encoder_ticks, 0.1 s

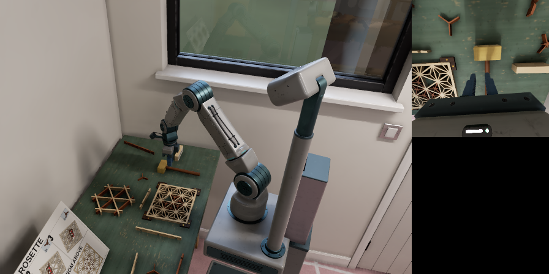R joints 16 42 -12 106 15 34 -48, 511 -215 929, -1 1 -100, 19 -98 -1, 20. Torso joints 613. Base. Camera -64 968 2064, 25 -76 -59, -94 -35 5
2232,2523,1908,3252,2216,2441,1496,20,613,0,0,2048

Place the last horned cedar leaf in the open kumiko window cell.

2296,2572,1939,3139,2179,2495,1391,20,613,0,0,2048
